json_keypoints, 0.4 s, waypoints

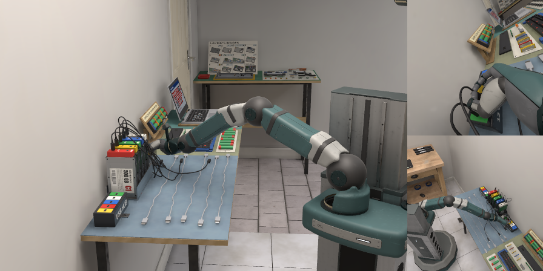R 120 -848 75, 63 -74 -26, -78 -60 -18, 0, tips 17 36 105, 20 50 107, 7 46 63. Base. Camera 1325 566 681, -72 -64 -29, -66 75 -2
{"arm": {"points": [45.2, -759.1, 105.3, 128.0, -841.6, 76.3, 112.4, -853.6, 72.8], "thumb": [17.3, 36.5, 105.4], "index": [19.7, 49.5, 107.2], "middle": [6.5, 45.5, 62.8]}, "base": [0.0, 0.0, 0.000]}

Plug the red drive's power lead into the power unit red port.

{"arm": {"points": [45.4, -760.1, 104.7, 128.3, -842.3, 75.1, 112.5, -854.5, 71.5], "thumb": [21.2, 60.2, 89.7], "index": [24.4, 28.8, 89.3], "middle": [6.5, 45.5, 62.9]}}
